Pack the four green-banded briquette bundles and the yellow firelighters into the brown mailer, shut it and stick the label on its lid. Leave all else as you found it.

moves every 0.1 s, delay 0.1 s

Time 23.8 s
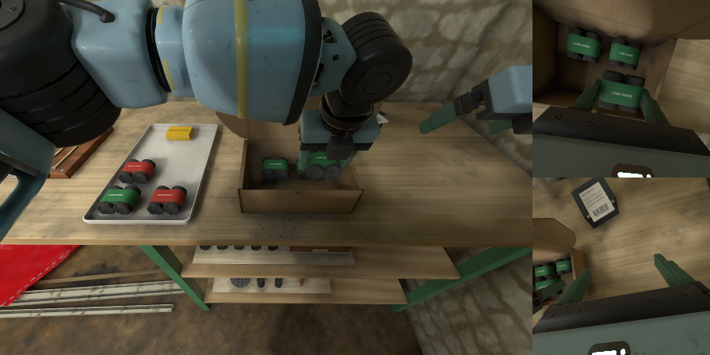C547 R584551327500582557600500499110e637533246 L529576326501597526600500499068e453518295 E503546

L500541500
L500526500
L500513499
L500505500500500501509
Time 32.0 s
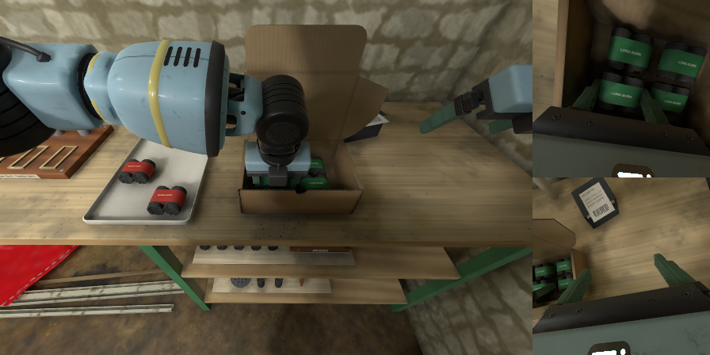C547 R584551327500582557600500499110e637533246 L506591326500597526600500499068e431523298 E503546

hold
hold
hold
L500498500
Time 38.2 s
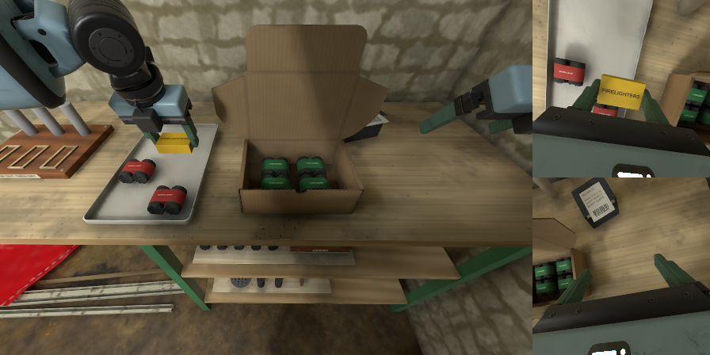C547 R584551327500582557600500499110e637533246 L456570338500596527600500498069e389519282 E503546

L564497492e548490523
L565500496e553493522
L565502497e555495519
L563504498e555498515
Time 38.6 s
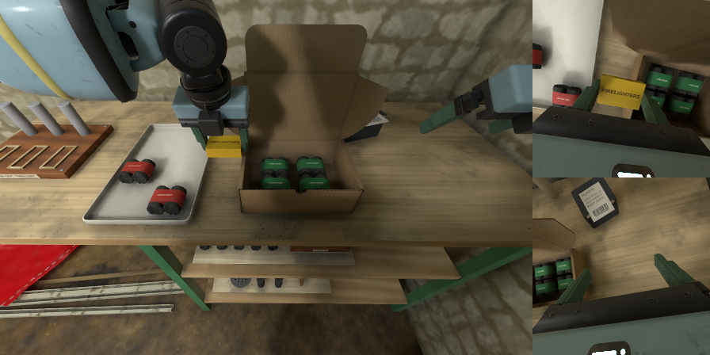C547 R584551327500582557600500499110e637533246 L484569334500597526600501498069e408515291 E503546

L555505499e551501511
L540504500500500499500e536502506
L524502500
L510501500
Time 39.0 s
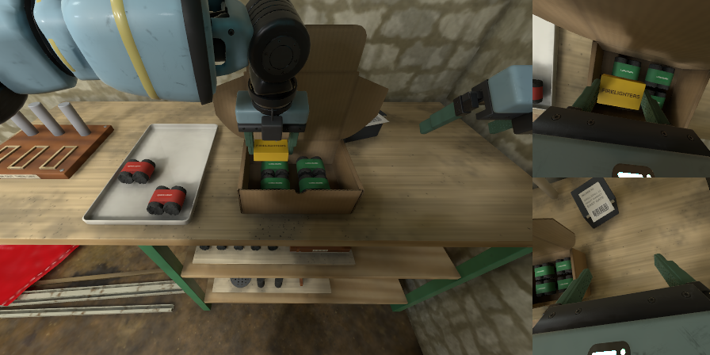C547 R584551327500582557600500499110e637533246 L505571334500597526600500499069e431515296 E503546

hold
hold
L500506500
L500514500
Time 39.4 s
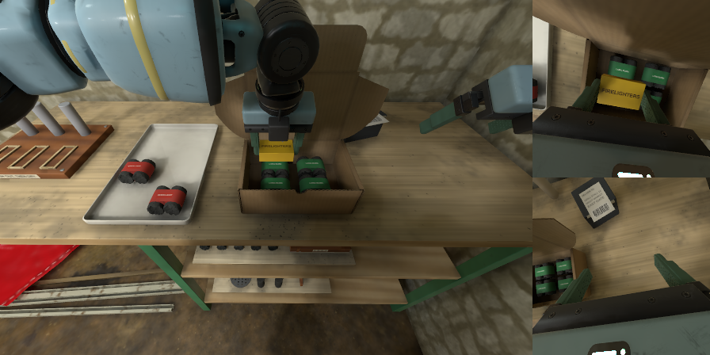C547 R584551327500582557600500499110e637533246 L506571334501597526600500498069e432515296 E503546

L499524501
L499528501
L500524500
L500516500
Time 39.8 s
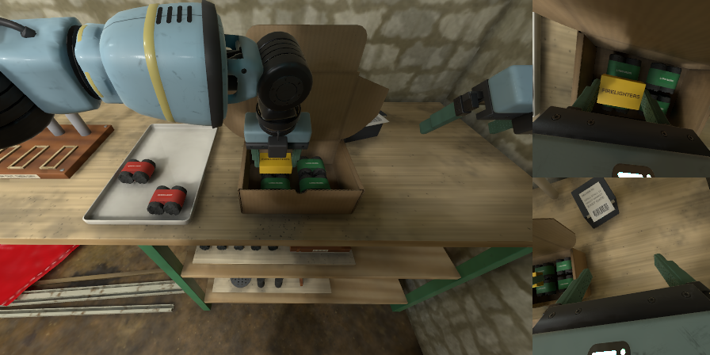C547 R584551327500582557600500499110e637533246 L506582334501597526600500498069e432520297 E503546

L500509500
L500504500500500500510
L500501500
hold
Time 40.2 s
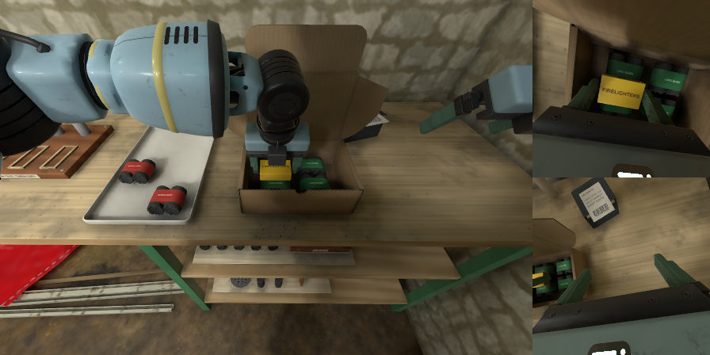C547 R584551327500582557600500499110e637533246 L506585334501597526600500498079e432523298 E503546

hold
L500499500
L499492498e500492498
R499499500500499500492 L497482495
R497496501499495499500 L493467492500502500500
R493492504498490498474 L489455491500506500497
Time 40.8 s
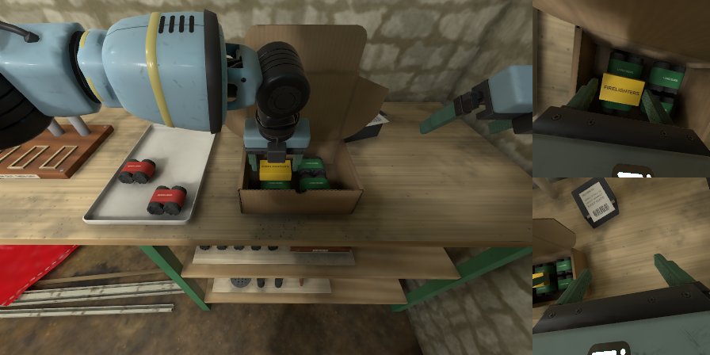C547 R584551327500582557600500500106e637533246 L505581333501597526600500498079e431520297 E503546

R487486507496482496500 L481451494500515501500e475479489
R482482509494475495473 L474455497499524501497e469485489
R480480510494471494500 L470460501499529501500e466491489
R480481512494470494481 L470465503499531501497
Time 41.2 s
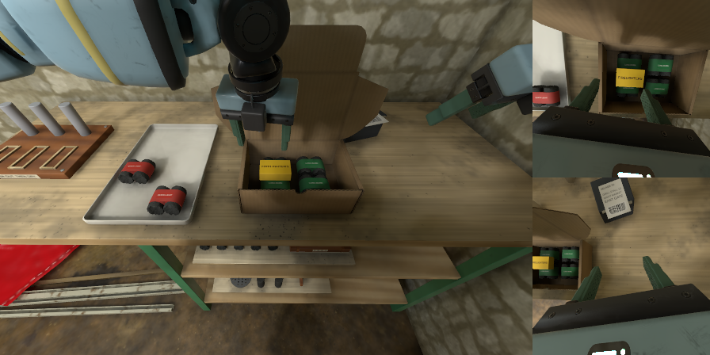C547 R579546330490585551597496525066e634530252 L498562330506597525597500477074e421512293 E503546

R480483513493470494500 L470468503499532502500
R481486514493471494491 L471469503499532502497
R481489516494470494500 L473471507499532501500
R482492518494470494497 L477475511499532501497
